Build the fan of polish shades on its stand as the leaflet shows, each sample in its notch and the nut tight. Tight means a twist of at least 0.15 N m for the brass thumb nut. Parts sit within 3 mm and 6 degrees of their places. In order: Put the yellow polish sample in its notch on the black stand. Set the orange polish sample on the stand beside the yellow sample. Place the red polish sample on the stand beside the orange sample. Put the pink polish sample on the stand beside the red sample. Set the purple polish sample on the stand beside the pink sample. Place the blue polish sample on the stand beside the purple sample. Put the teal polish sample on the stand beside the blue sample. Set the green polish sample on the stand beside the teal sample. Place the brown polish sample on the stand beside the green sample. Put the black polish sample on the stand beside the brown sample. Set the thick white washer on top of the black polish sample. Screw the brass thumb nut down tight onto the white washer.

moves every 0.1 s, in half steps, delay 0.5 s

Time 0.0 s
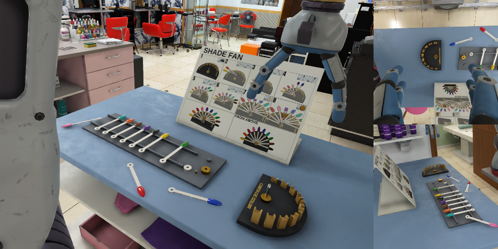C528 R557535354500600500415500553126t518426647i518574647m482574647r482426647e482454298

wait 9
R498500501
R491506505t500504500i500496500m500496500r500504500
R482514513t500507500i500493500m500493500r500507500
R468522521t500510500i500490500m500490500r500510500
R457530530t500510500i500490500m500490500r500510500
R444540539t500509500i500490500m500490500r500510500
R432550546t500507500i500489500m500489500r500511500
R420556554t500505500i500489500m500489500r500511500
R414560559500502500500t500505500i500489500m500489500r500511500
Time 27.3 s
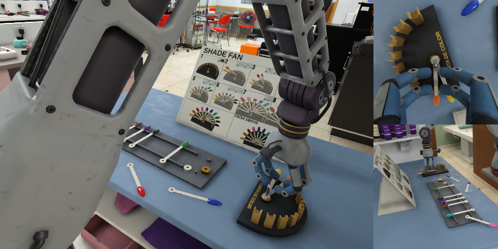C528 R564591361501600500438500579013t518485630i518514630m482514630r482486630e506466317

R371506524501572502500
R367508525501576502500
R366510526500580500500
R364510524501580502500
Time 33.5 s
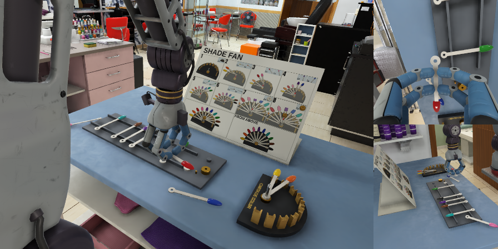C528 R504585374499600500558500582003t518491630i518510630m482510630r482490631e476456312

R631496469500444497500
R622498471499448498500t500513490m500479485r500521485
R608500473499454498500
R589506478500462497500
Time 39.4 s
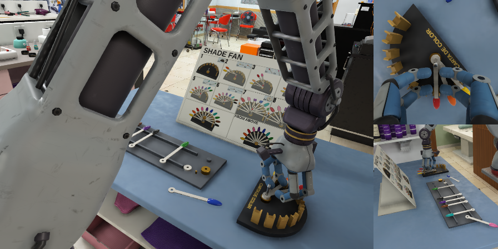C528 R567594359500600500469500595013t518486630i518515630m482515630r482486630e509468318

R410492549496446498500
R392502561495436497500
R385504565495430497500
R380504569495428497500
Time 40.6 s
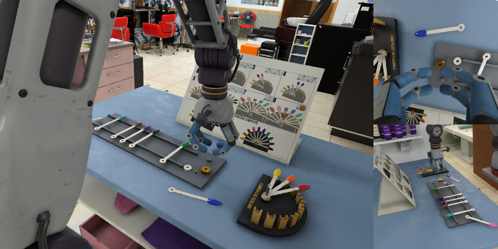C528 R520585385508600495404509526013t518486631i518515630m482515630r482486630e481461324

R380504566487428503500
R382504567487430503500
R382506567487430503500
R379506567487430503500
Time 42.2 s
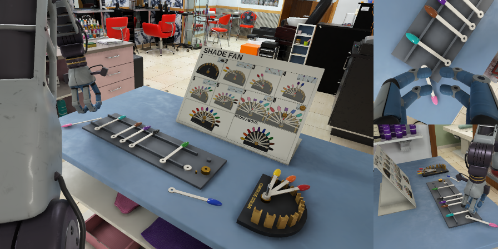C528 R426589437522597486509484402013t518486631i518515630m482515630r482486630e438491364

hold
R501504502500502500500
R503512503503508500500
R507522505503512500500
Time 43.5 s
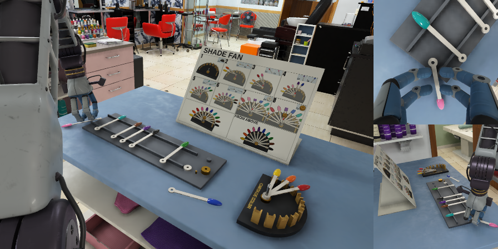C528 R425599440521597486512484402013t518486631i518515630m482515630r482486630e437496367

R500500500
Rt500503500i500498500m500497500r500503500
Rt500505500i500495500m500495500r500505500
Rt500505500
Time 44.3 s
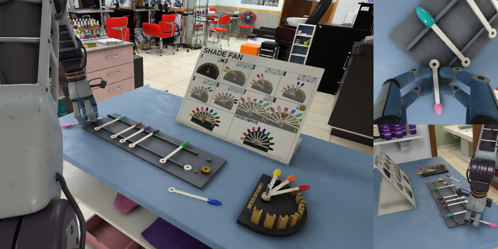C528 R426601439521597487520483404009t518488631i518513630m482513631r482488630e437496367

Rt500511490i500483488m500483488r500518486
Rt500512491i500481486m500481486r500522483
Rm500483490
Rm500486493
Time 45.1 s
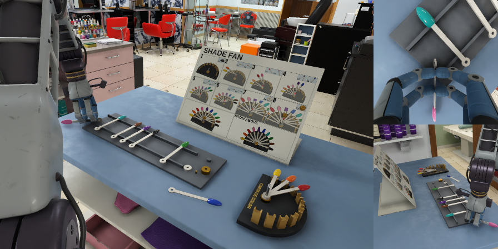C528 R426601439521597487520483404000t518492629i518506629m482506626r482492631e437496367

R500480500504518499500
R500468497
R504460489502508499500
R509462474507512496500
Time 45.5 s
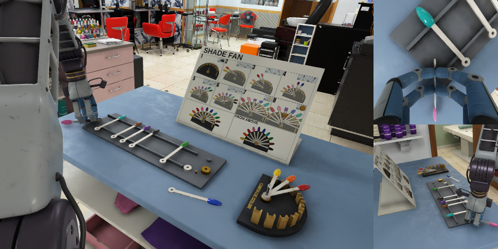C528 R426601439521597487519483403000t518492629i518506629m482506627r482492631e437496367

R515466456518520493500m500486494r500520482
R520478437526532491500
R524490428531544490500
R525498424535548492500
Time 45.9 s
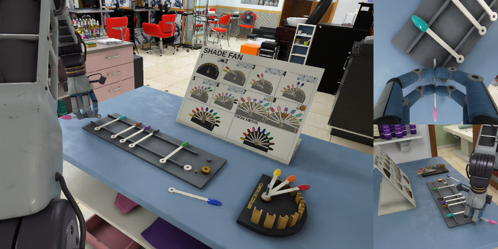C528 R426595438520597487510485402000t518492629i518506629m482506627r482492631e438492365

R525502424535546495500
R524506425535544495500
R522516432531542497500
R519530445527536498500
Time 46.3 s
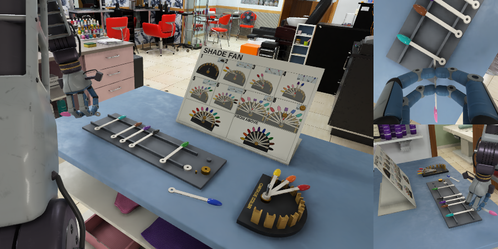C528 R430590427524597499488502401000t518493629i518506629m482506628r482493631e440478352

R514540460518526500500
R506542479510514499500
R502536493
R500526500
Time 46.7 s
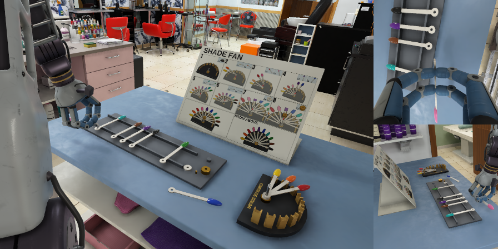C528 R435591412530594514458526413000t518493629i518506629m482506628r482493631e442468338

R500516500
hold
hold
hold
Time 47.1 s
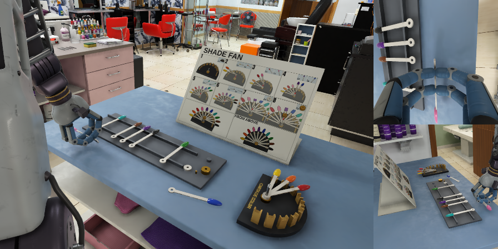C528 R437599407532593519448534422000t518493629i518506629m482506628r482493631e441469338

hold
R500502500
hold
R500504500
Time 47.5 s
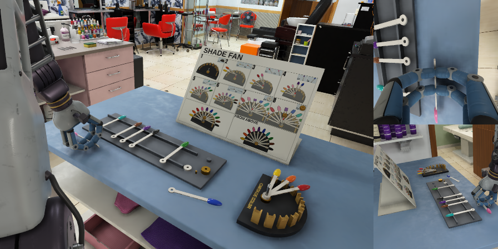C528 R437601407532593519448534422000t518493629i518506629m482506628r482493631e440470340

R500504500
hold
R500502500t500511493i500483486m500486493r500520482
R500504500
hold
R500500500
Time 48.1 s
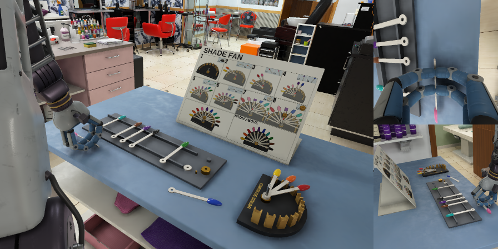C528 R437602407532593519448534422000t518493629i518506629m482506628r482493631e440470340

hold
hold
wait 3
R500500500t500505497i500490493m500493497r500511491
R499498498t500501500i500499500m500499500r500501500
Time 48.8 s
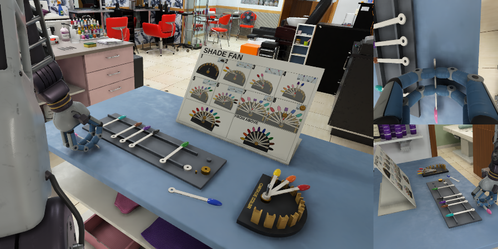C528 R437602407532593519448534422000t518493629i518506629m482506628r482493631e440470340

R498496494t500499500i500501500m500501500r500499500
R496496493
R495498494t500498500i500502500m500501500r500500499
R495498494t500498500i500502500m500501500r500499499
R495496494t500495500i500506500m500505500r500495499
R496496493t500491501i500509501m500511501r500489499
R496496493i500509501r500491500
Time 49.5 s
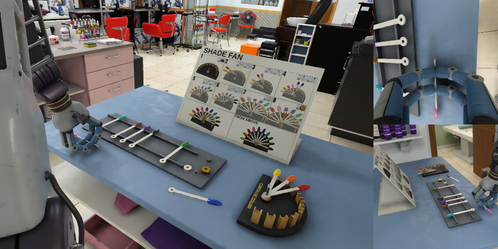C528 R437602406532593519448534422000t518492629i518507629m482507628r482491632e440470339

R498492494m500506502
R499486498m500502501
R501484502500500503500
R504488505492500515500i500501500
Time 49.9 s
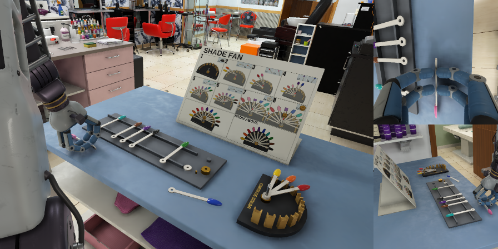C528 R435601405532593519448534422009t518487629i518512629m482512629r482487630e440469338

R507492505482498528500
R506496508477496535500
R505496509478496536500
R504498507483498530500
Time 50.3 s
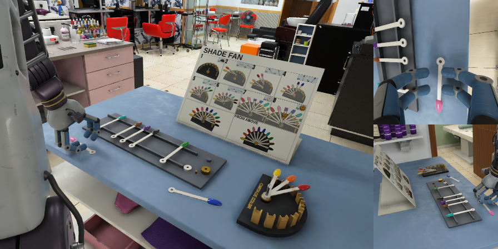C528 R435599404531593519448534422020t518482630i518518630m482518630r482481631e440468336

R502496506487498522500
R500498503493498511500
R501500502
hold
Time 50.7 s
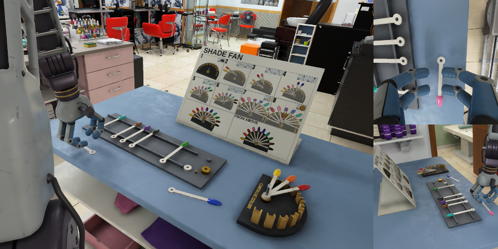C528 R436598405510599506444510418021t518482630i518518630m482518630r482481631e448467338

hold
R498506494500504500500t500502500i500499500m500499500r500502500
R495512491500506500500t500501500m500499500r500501500
R494518489500508500500t500504498i500494497m500494497r500506497
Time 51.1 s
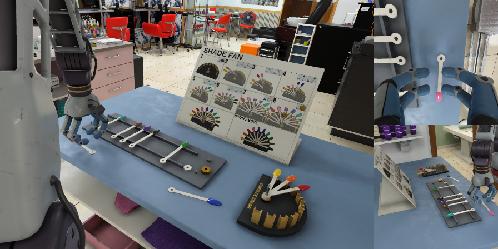C528 R436597406500600500445500417021t518482630i518518630m482518630r482481631e451468340

R496520493500506500500t500501500i500499500m500499500r500501500
R498522494i500499500m500499500r500501500
R497520497500502500500t500505498i500493497m500493497r500508497
R499516498t500500501i500500501m500500501r500500501
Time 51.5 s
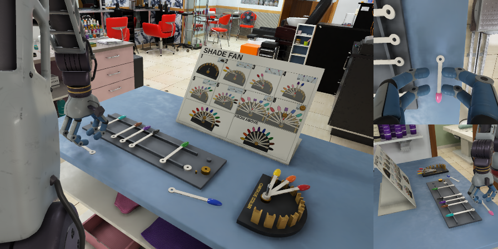C528 R435598405500600500443500418019t518483630i518518630m482518630r482482631e450468340

R500514500t500501500i500498500m500498500r500503500
R500510500t500498502i500503503m500503503r500497502
R500506500
R500502500i500501501
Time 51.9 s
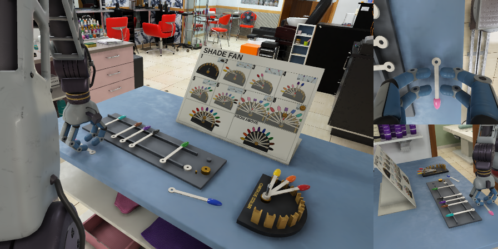C528 R435603404500600500440500420013t518485629i518515629m482514629r482485630e449469342

hold
Ri500501501
Rr500499501
Rt500502501i500499501m500499501r500501501
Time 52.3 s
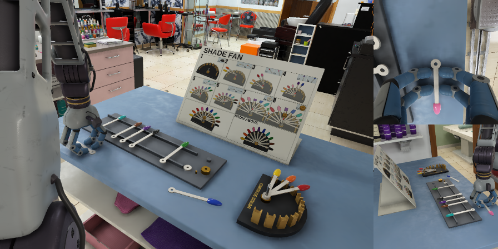C528 R435605403500600500440500420012t518486630i518514630m482514630r482486630e449470343

Rt500505501i500496501m500496501r500504501
Rt500505500i500495500r500505500
Rt500504500i500495500m500495500r500505500
Rt500504500i500495500m500495500r500505500
Rt500499500i500499500m500499500r500501500
Rt500502498i500494497m500495497r500505497
R500502500t500502497
Ri500494496m500494496r500506496
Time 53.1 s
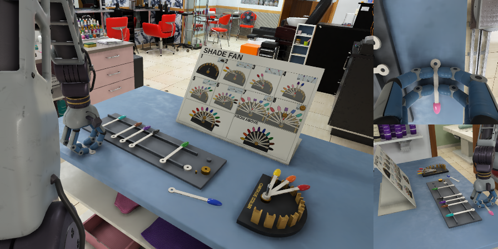C528 R435605403500600500440500420003t518490631i518510631m482510631r482490631e449470343

Rt500503498m500493496r500507496
Rt500504498i500493496r500508496
Rt500505497i500492495m500492495r500509495
Rm500491495
R500500500t500506496i500491494m500490494r500510493
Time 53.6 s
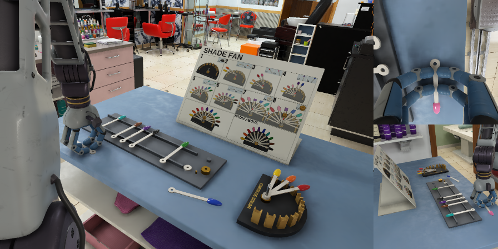C528 R435605403500600500440500420003t518490630i518509631m482510631r482490631e449470343

R500496500i500490494r500511493
R500492500t500507496i500489493m500489493r500512493
R501486502
R501478502t500508495i500487492m500487492r500514492
R500458500
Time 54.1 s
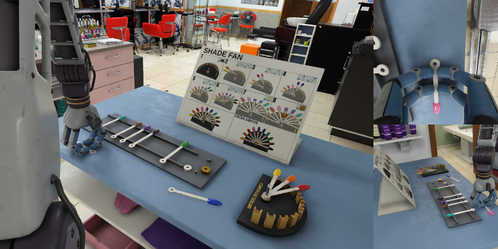C528 R435605403500600500440500420003t518490630i518509631m482510631r482490631e449470343

R503442497498502501500t500509494i500486491m500486491r500515490
R525430490498514501500i500485490m500485490r500516489
R551432481500528500500
R585452468500548500500t500510493i500484489m500483489r500517488
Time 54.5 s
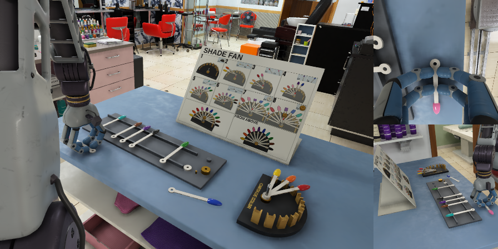C528 R435602404500600500440500420003t518490630i518510631m482510631r482490631e450469341

R612478459499562498500i500483489r500518488
R626494455499570498500t500511493i500482488m500482488r500519487
R626496455500570500500
R628498453500570500500t500512492i500481487m500481487r500520486
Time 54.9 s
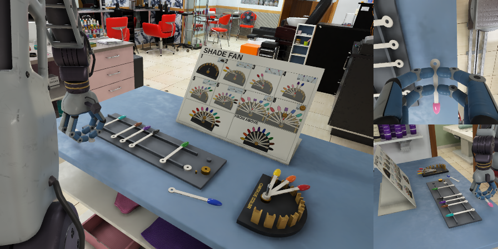C528 R438590402500600500435500424003t518490630i518510630m482510631r482490631e454463331

R628498453499570498500t500512491i500480486m500480486r500521485
R628498453499572498500
R628498453499572498500t500513491i500479485m500479485r500522484
R628498453499570498500
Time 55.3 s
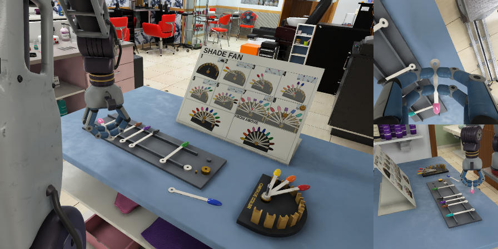C528 R461585394500600500409500460003t518490630i518510631m482510630r482490631e464458322

R626498455497570497500
R628498453497570497500
R629498455499570498500
R629498455500572497500
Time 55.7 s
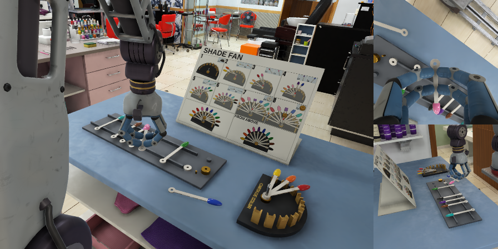C528 R488585384499600501400499510003t518490630i518510631m482510630r482490631e472457316

R629498455500572497500
R628498453499570498500
R628498456499568498500
R619498458499564498500
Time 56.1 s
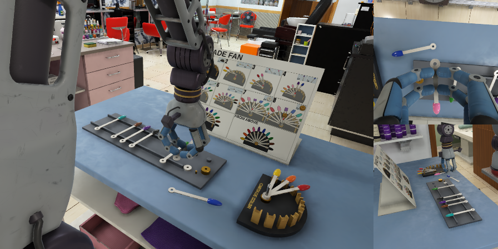C528 R514584374499600500418499557003t518490630i518510631m482510630r482490631e481457314

R607500463499560498500
R588504468499550498500
R570510475499538498500
R544516484499524498500
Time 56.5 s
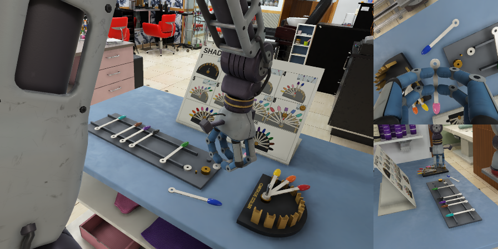C528 R541584365499600501457499590003t518490630i518510631m482510630r482490631e492460313

R523520494499512498500
R507514499
hold
hold
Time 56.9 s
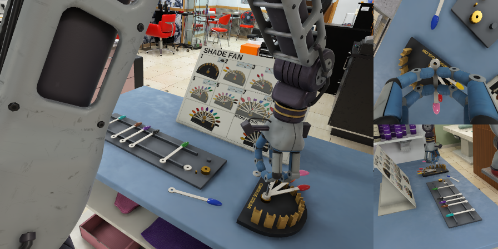C528 R562584357499600500495500600003t518490630i518510631m482510630r482490631e502463313

R500500500
hold
R500504500
R500508500
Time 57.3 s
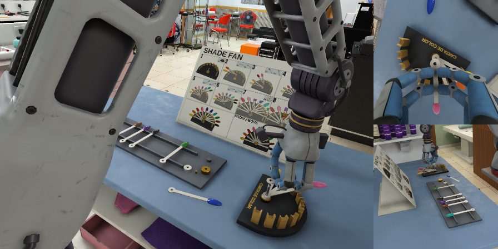C528 R566587356500600500504500600003t518490630i518510631m482510630r482490631e505465314

R500508500
R500506500
R500506500
R500506500
R500506500
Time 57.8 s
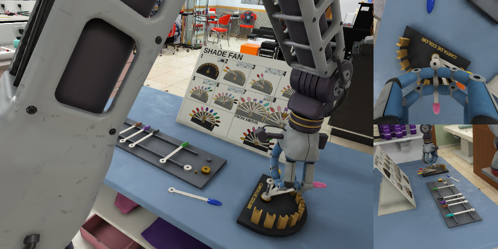C528 R566588356500600500503500600003t518490630i518510631m482510630r482490631e506465314

R500506500
R500508500
R500510500
R500512500
